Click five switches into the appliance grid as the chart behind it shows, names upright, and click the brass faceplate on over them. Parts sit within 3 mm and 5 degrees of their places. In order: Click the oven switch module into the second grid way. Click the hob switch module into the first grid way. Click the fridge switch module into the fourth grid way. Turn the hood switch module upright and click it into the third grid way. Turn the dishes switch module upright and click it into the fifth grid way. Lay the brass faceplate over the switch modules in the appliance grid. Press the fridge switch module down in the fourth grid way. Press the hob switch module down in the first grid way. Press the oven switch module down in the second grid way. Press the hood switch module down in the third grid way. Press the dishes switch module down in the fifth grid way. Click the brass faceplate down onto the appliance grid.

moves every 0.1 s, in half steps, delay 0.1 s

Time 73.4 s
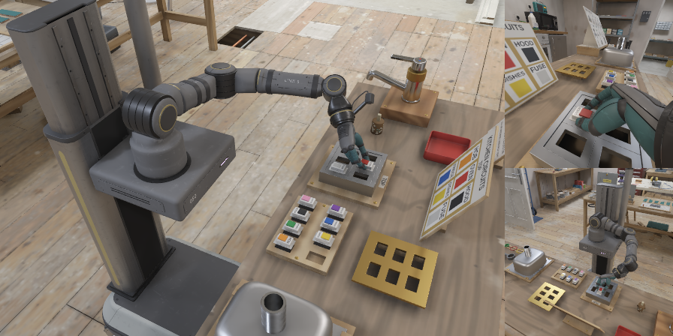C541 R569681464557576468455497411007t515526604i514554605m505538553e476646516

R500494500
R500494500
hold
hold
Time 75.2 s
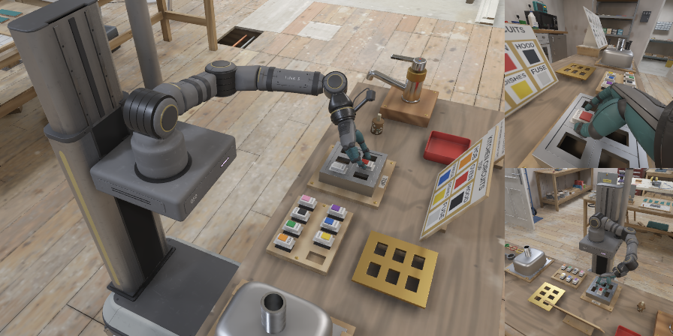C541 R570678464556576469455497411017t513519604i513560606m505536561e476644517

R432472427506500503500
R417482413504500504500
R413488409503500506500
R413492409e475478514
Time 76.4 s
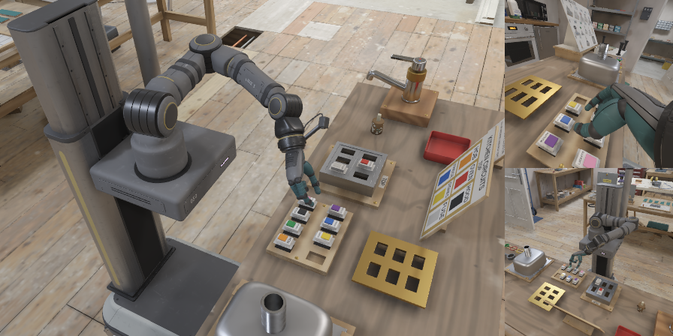C541 R529671423551582474454500411017t513519604i513560606m505536562e468627521

R423516419501502504500
R439536437501502504500
R461552459
R481558479500500503500
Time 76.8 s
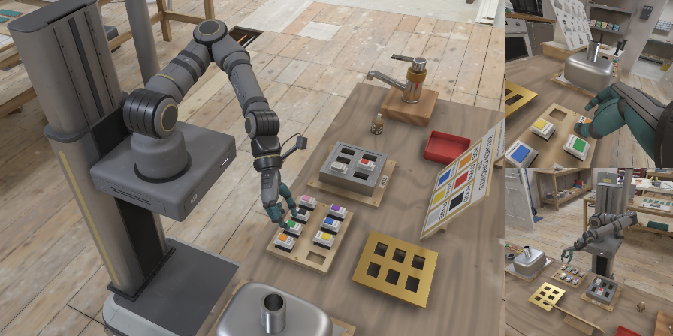C541 R516674409549583475454500411017t513519604i513560606m505536562e473615515

R494552492
R500542497
R500530500
hold
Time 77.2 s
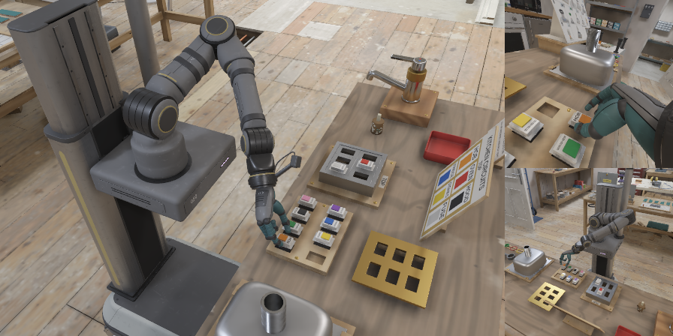C541 R513683406548584475454500411017t513519604i513560606m505536562e478612510

hold
hold
hold
Rt500504501i500494500
hold
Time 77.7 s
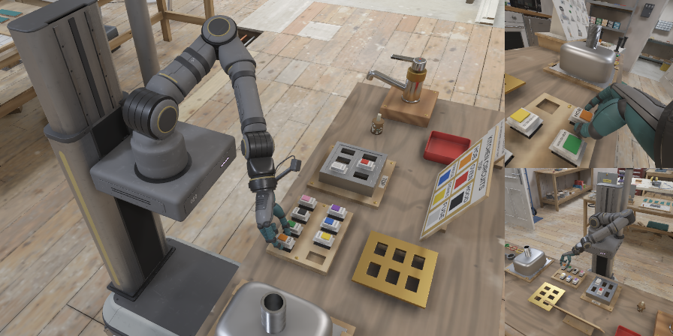C541 R513685406548584475454500411017t513519604i513560606m505536562e479612509

R501500499t500504500i500494500
Rt499506500i500493500
Ri500495500
Rt500504499i501495498
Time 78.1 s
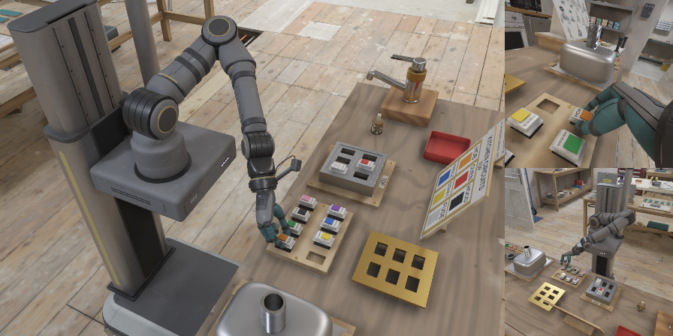C541 R513685406548584475454500411010t513523605i512554606m505536562e479612509

Rt501510497i502489496m500500498
Rt502516495i503483494m500500497
R499488499t502517494i503483494
R499462499i503482494m500500497
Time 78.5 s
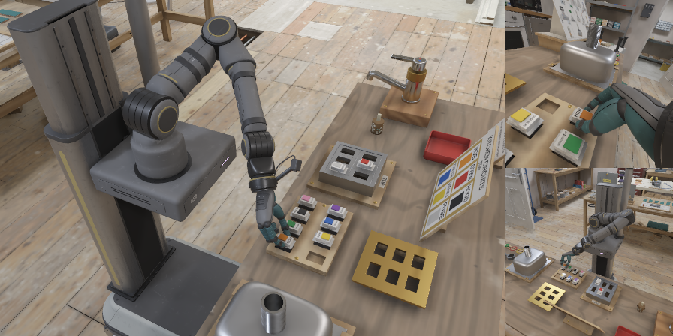C541 R513685406548584475454500411008t513524605i513553605m506537560e479612509

R503432503t502517495m500500497
R511408511
R530410529m500500497
R554434556
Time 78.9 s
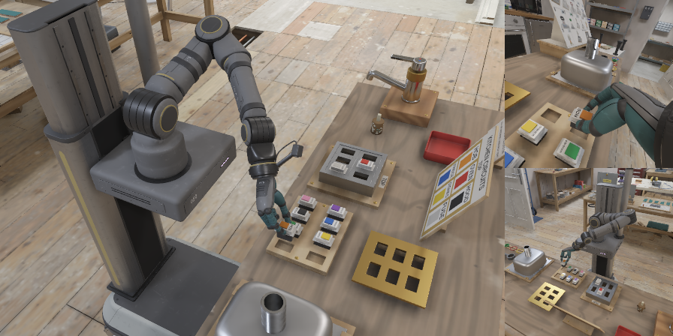C541 R514673408548584475454500411008t513524605i514553606m506537557e475613513

R573464577
R583484587i502483494m500500498
R584492588e482562524
R586494590
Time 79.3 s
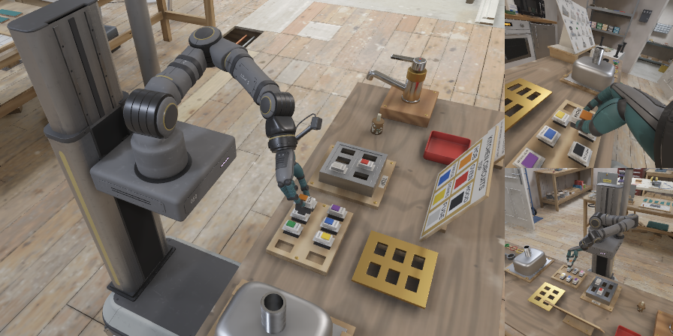C541 R527667421548584475454500411008t513524605i514553606m506537554e468623520

R584496591
R584496591m500501499
R584498591
R586498590
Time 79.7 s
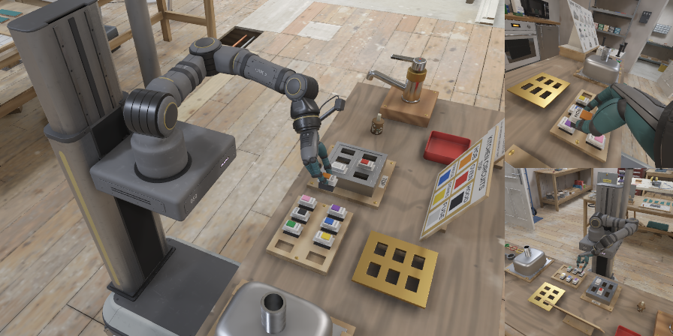C541 R541666438548584474454499411008t513524605i513553606m506537553e467631522

R586500590e523518489
R586502590e531518483
R584502591e538518478
R584504591
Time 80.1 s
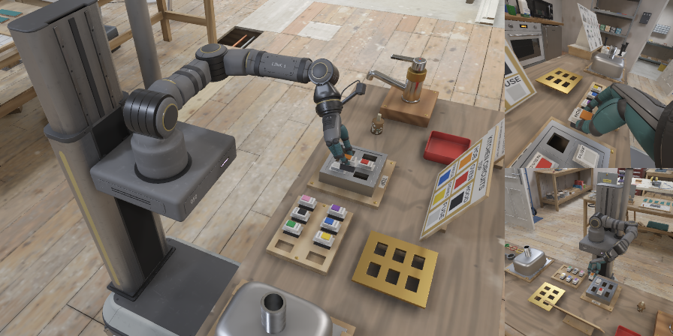C541 R557666454548584474454499411009t513524605i513553606m506538553e471635520

R581508588
R580514584
R564524566501496499500
R538538538t503517495
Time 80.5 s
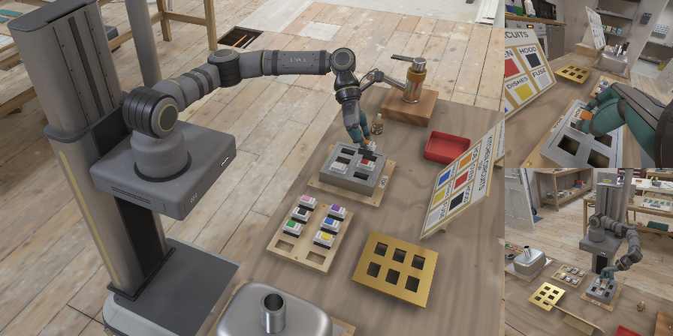C541 R571668470548584474454499411009t513524605i513553606m506538553e479636515

R514540514
R501526501
hold
R500502497
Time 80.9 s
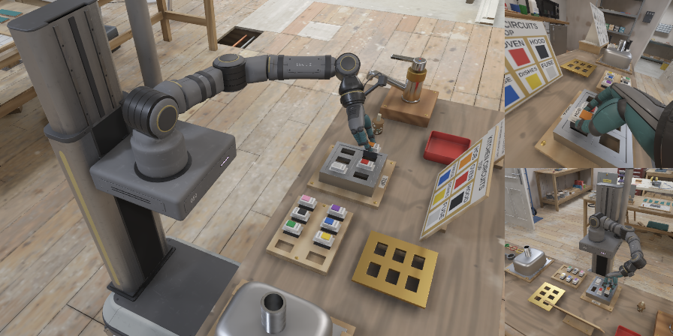C541 R574674473549584475455500411009t514524605i513553606m506538553e482638512

R500500497
hold
R500500497499498501500
R500502497499500504500
R500506497497500506500
R500510497
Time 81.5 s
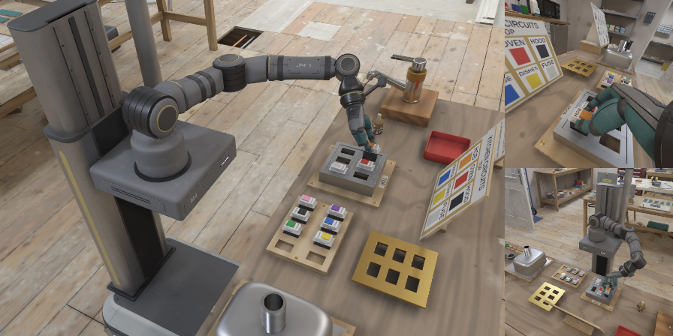C541 R574674473548584475456499410009t514524605i513553606m506538553e483638512

R499514499
R499516499
R499514499
hold
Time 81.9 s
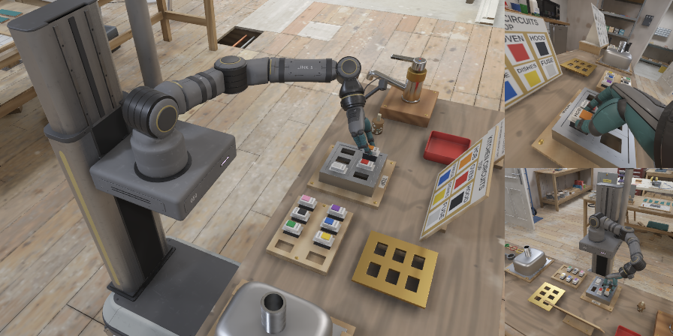C541 R574676473547585474455497411009t514524605i513553606m506538553e483639511

hold
hold
R501510499t502526490i504475489
R501518499t503533484i506468482
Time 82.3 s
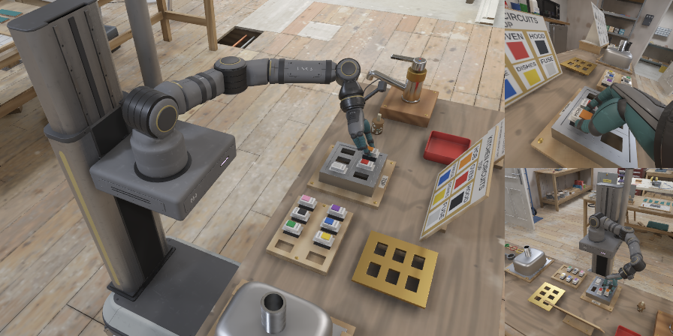C541 R574677473547585474455497411009t514524605i513553606m506538553e483640511

R503526497t503533484
R503530497t503534483i507466481
R504528496t503533484
R504532496e503520494
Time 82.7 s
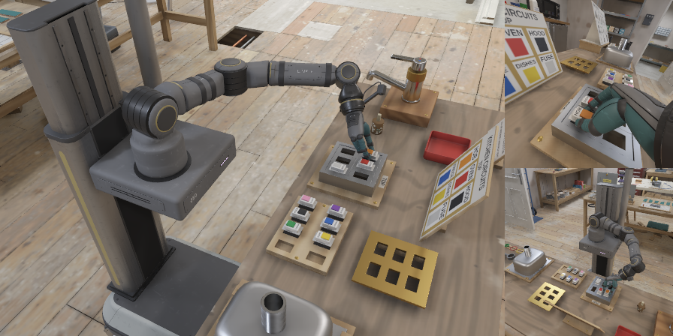C541 R574680473547584474455497411007t515525604i513553606m506538553e483641511

R507532496
hold
hold
hold
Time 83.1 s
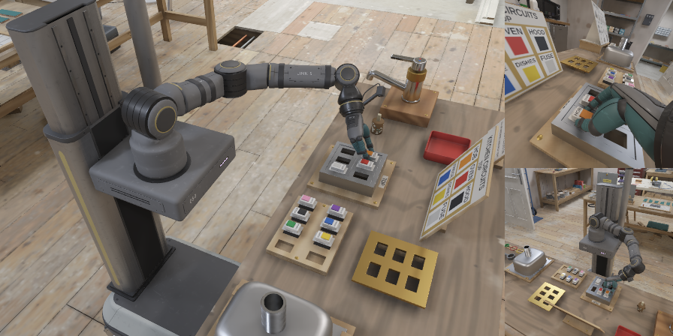C541 R574681473547584474455497411007t515525604i513552605m506538553e484642510

R504516496
R503508497
R501502499
R499496499
R499494499
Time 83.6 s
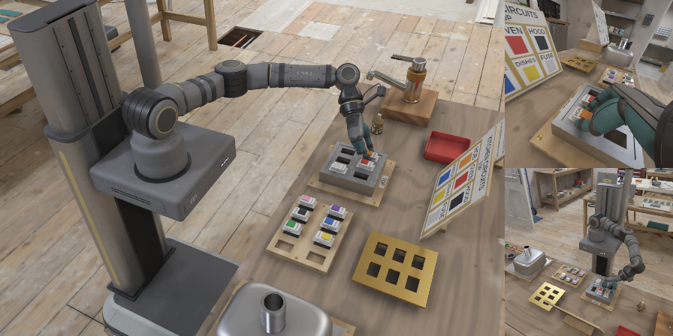C541 R574681473547585474455497411007t515525604i513552605m506538553e483642511

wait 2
Rt502526489i505473488
Rt501509497i502490497
Rt500499500i500501500
Rt500499500
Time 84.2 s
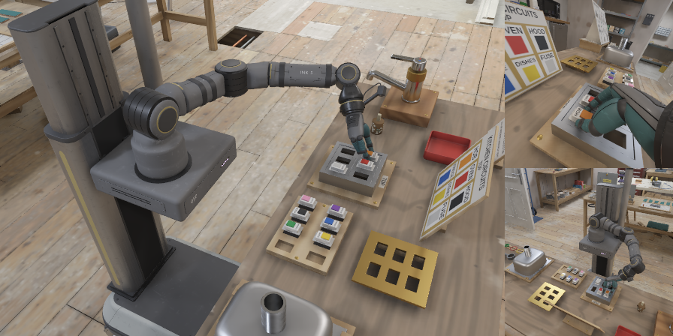C541 R574680473547585474455498411009t514524604i513553606m506538553e483642511

Rt500499500i499501500
Rt501498500i500501500
Rt500495499i500505499m500500501
Rt499495500i500507499m500500502
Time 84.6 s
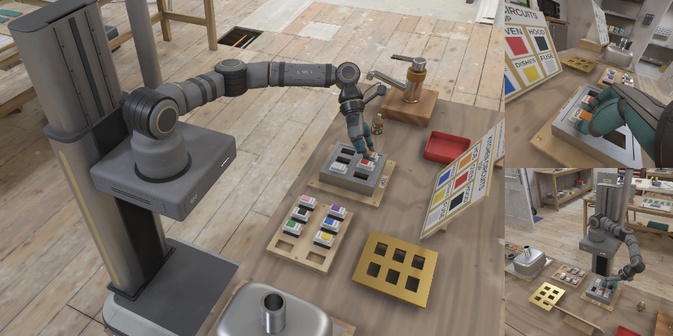C541 R574680473547585474455498411012t514522605i512556606m506538553e483641511

Rt499497500i500505500m500498506
Ri500502500m500499507
R500496497t499500500m500499506
R499476496500502497500m500501504
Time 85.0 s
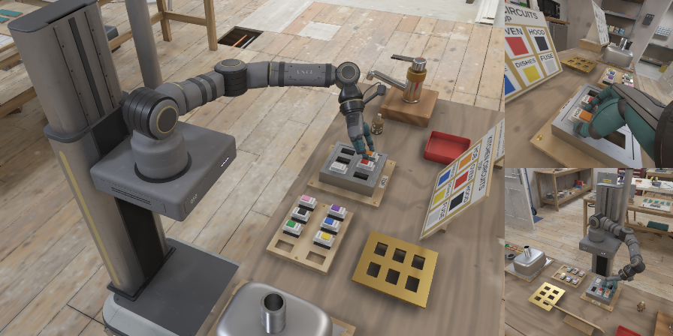C541 R574680473547585474455498411017t514518604i513560605m506536559e483641511

R496454490500502494500t499501500m500500502
R476450459501502493500m500500502
R453464425500502492500e461494534
R436480397499502493500e456502536
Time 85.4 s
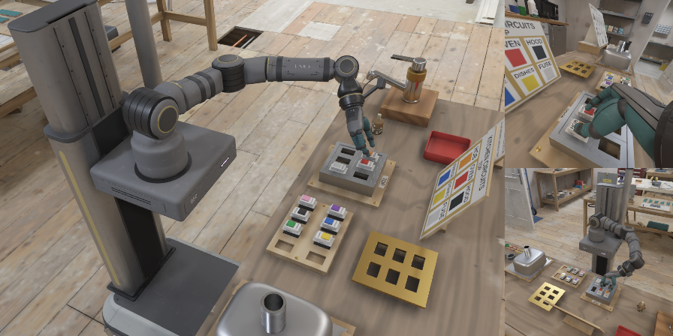C541 R572673469549583474454499411017t513518604i513561605m506536562e482639513

R430486389497500494500e458500531
R430490386497500494500i500499500e470496521
R430494386497500494500e476496516
R430498386497502494500
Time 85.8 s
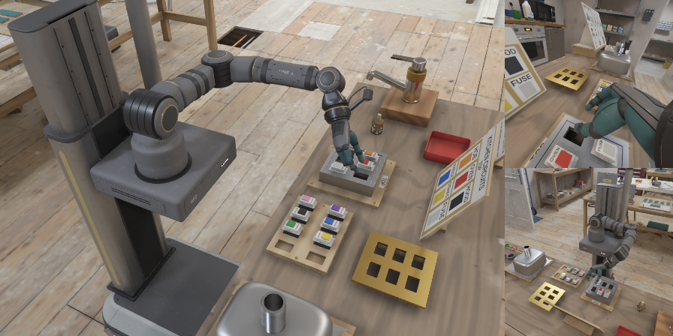C541 R560671450552581474455500411017t513519604i513560605m506536562e474638518

R430502386497502494500
R430506386497502494500
R433510389496500496500
R441526403496500496500
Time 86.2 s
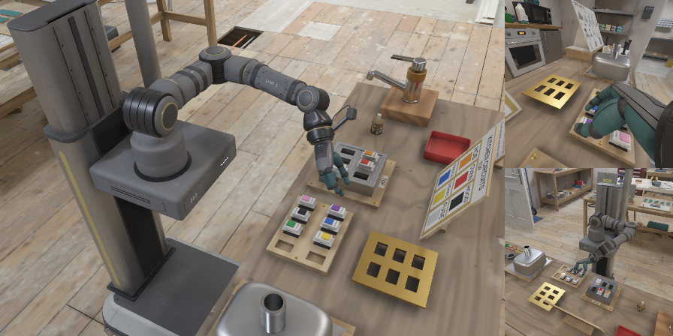C541 R548671430555579472454501411017t513519604i513560605m506536562e473636519

R453544425496500496500
R471556455e511516494
R487556479e508526494
R497550494
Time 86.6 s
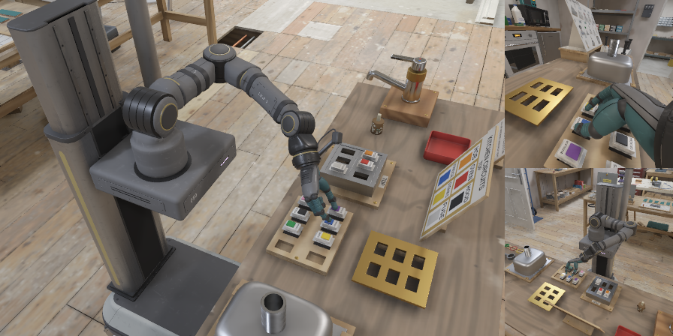C541 R540679418557577471454500411017t513519604i513560605m506536562e475634517

R500540497
R499524499
hold
hold
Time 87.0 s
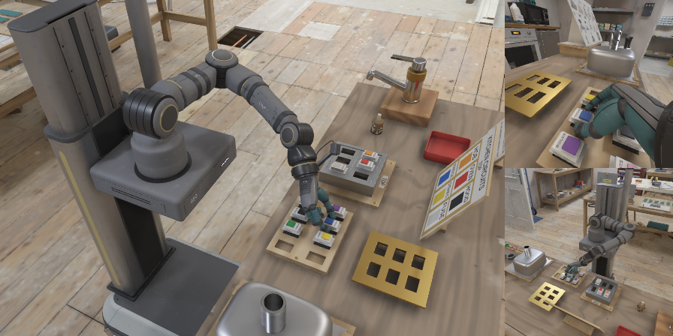C541 R540685418557577470454500411017t513519604i513560605m506536562e476638517

R501500499
hold
Rt500503500i500497500
Rt500505500i500495500
R501500499i500495500
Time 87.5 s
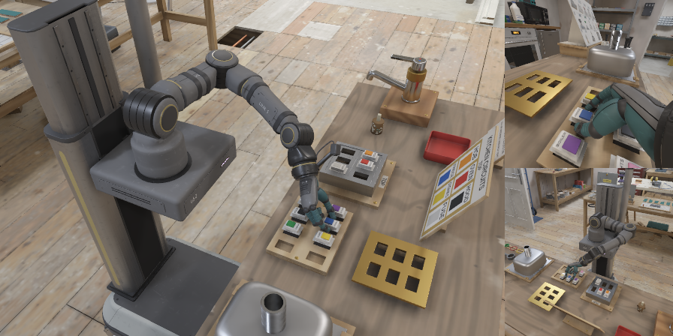C541 R540685418557577470454500411015t513520604i513559605m506536562e476638517

Rt500504500i500495500
Rt500504500i500495500
Rt500502499i500497499
Rt501508497i502491497m500500498
Rt501514496i502486495m500500497
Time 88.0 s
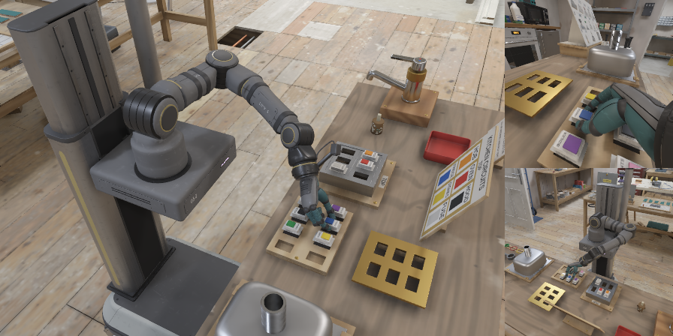C541 R541685418557577470454500411010t513523605i512555606m506536562e476638517

R500496497t501516495i502485495
R500474497m500500497
R500448500m500500497
R503420508
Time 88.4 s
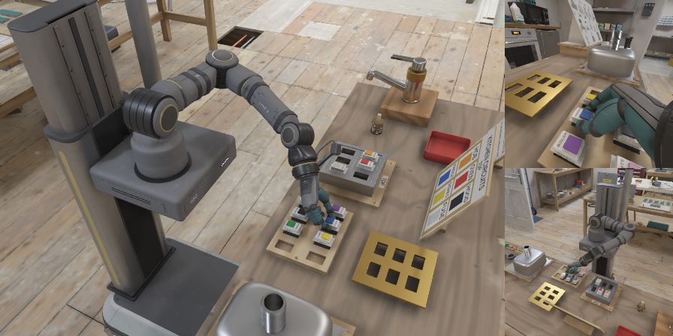C541 R541684418557577470454500411008t513524604i513553605m506536559e476637517

R507406521m500500497
R517420551
R528446583
R535472604i503485495m500500498e456532527
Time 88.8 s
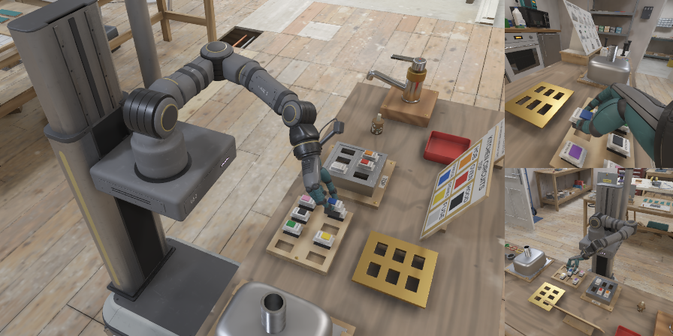C541 R541672420557577471454500411008t513524604i513554605m506536556e473632519

R538484613
R538492613
R539496614m500501498
R538498613
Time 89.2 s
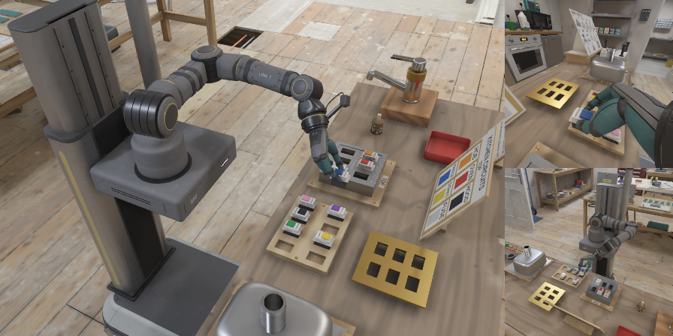C541 R548666441557577470454500411008t512525604i514554605m506536554e466637523

R538500616
R536504614e496514501
R538506613e503518497
R536514606t503515496
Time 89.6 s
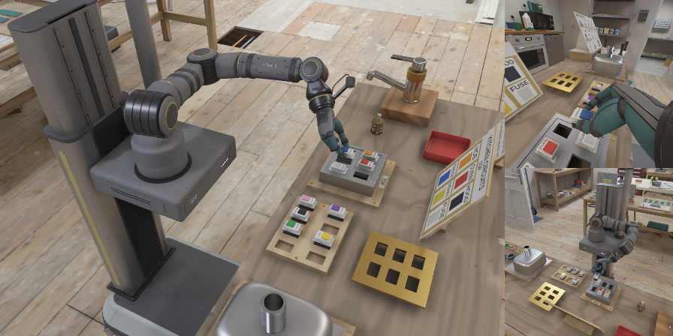C541 R554666459557577470454499411008t512525604i514554605m506537553e464640524

R532520596
R522536563
R510542530
R503534506
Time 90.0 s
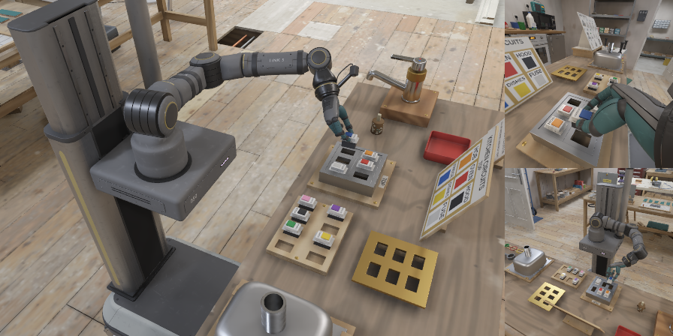C541 R560669479557577470454499411008t513525604i514554605m506537553e466642523

hold
hold
hold
R500500497
hold
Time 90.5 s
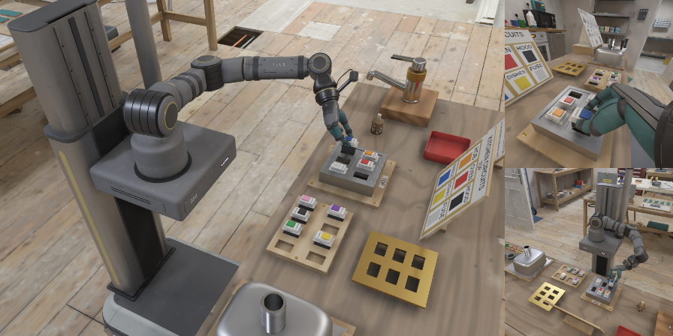C541 R561674480557577470454500411008t513525604i514554605m506537553e466644523

R499502499500500503500
R499504499499500504500
R499508499
R499512499
R500516497
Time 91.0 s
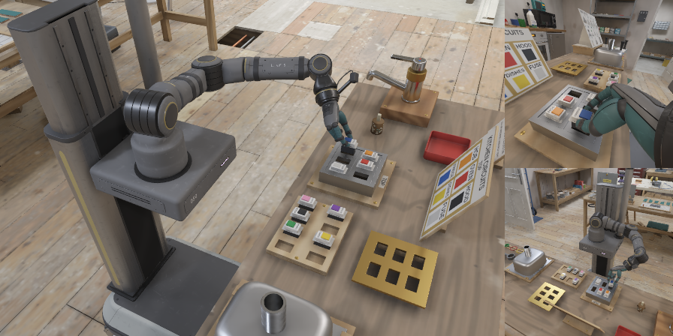C541 R560675480555578470454498411008t513525604i514554605m506537553e466644522

R501516499
hold
hold
hold
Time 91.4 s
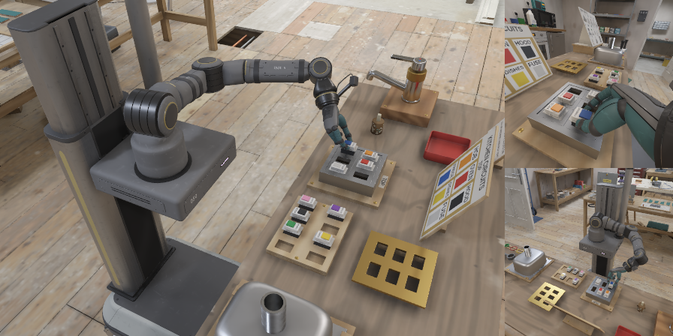C541 R561677480555578470454498411008t514525604i514554605m506537553e466645522

R500510497t502519493i502481493
R500518497t504528487i504472486m500500501
R503526497t504531485i505469484
R504530499t503531485
R507530496i506468483m500500499
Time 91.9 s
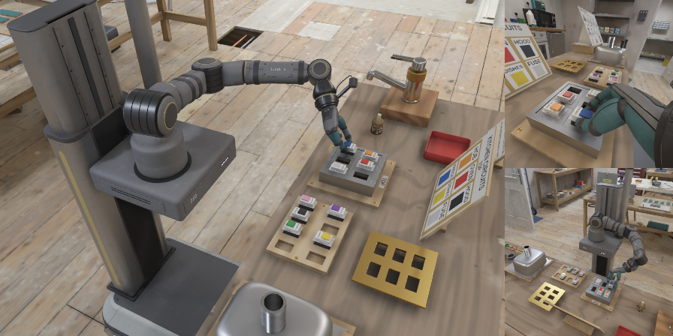C541 R560679480556577470454498411007t515526604i513554605m506537553e466646522

R507532496
R507532496
hold
hold
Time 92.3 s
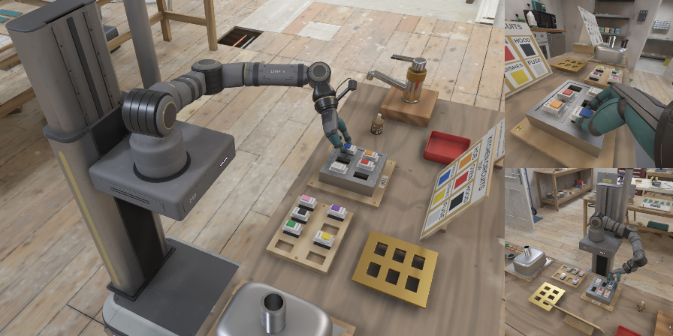C541 R561680480556577469454498411007t516526604i514554605m506537553e466647522

hold
hold
R506514497
R504506499
R501500499
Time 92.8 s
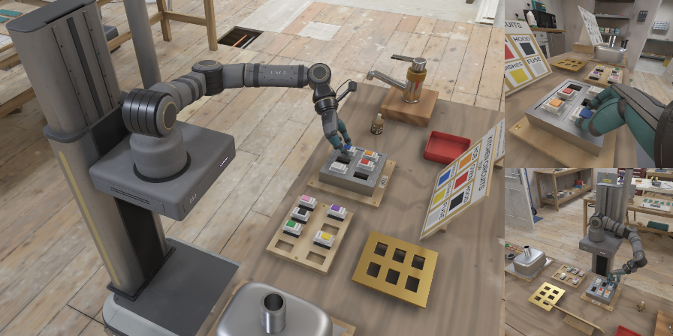C541 R561681480556577469454497411007t516526604i514553605m506537552e467647522

R500494500
R500494500
R500494500
hold
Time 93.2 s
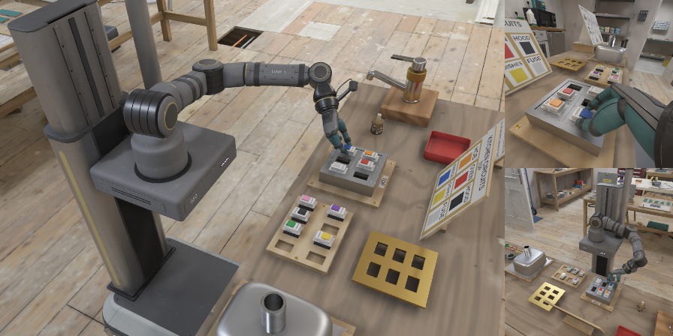C541 R561681480555578470454498411007t515526604i513554605m506537552e466646522

hold
Rt501516494i503483494
Rt501500500i500499500
Rt500499500i500501500
Rt500498500i500501500
R499498499t500498500i500501500
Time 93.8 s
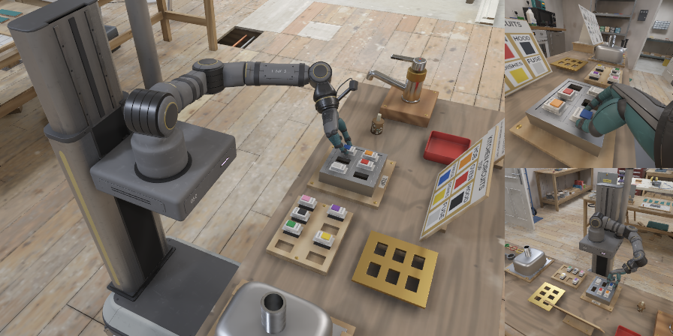C541 R561680480555578470454498411009t514524604i512556606m506537552e466646522

Rt500497500i500501500
Rt500495500i500504499m500499504
Rm500499506
Ri500503500m499499507
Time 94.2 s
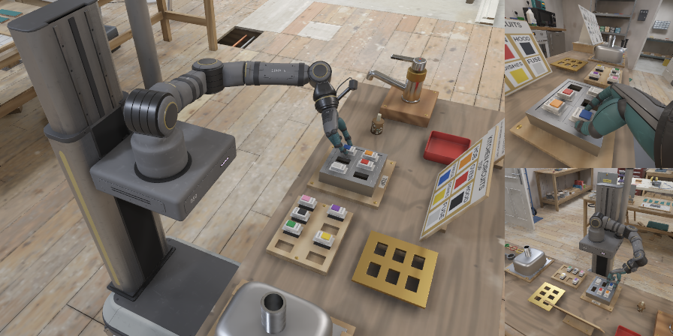C541 R561680480555578470454498411013t514522604i512558605m506537553e466646522

Rt499498500i500500501m499500505
R500486497501500501500m500500504
R500462497504502504500m500500502e507484499
R487448476509502511500m500500502
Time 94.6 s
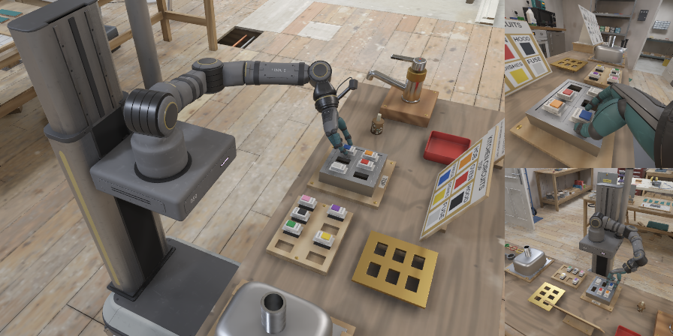C541 R561679480555578470454498411017t513518604i512561606m505536561e466646522

R466454441513500521500
R444468409517500528500m500501501
R433482392517500531500
R428488387517500531500e507452496
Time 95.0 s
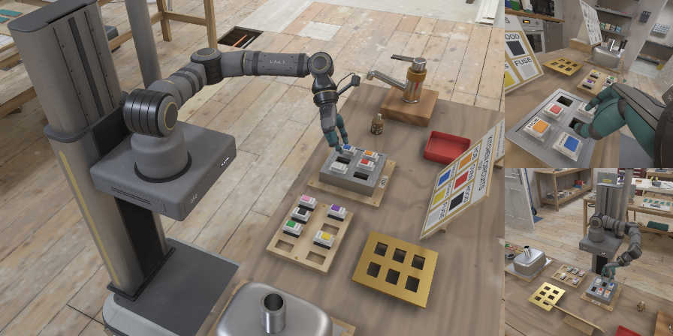C541 R554672470545586477454500411017t513518604i512560606m505536562e467638523

R428492387516500530500e515460490
R428494387516500530500
R428496387514500531500
R428500387514500531500
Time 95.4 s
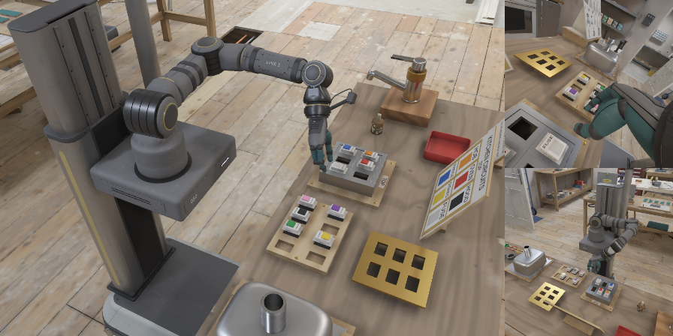C541 R541671451528595486454501411017t513518604i512560606m505537562e468630521

R428504387516500532500
R434516396514502531500
R446532410514500528500e553488454
R461548437510500524500
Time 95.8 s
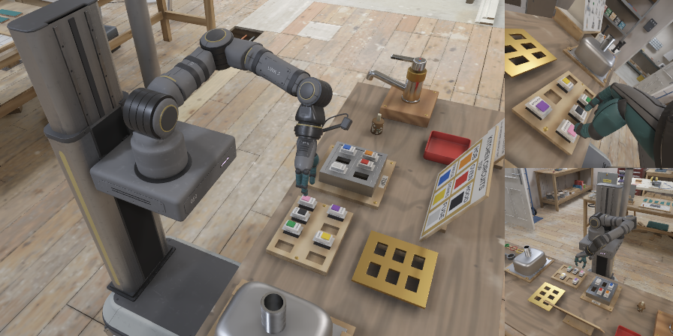C541 R528672432510599495454500411017t513518604i512560606m505537562e476622515

R480556466509500517500
R493554487
R500546497
R501534499
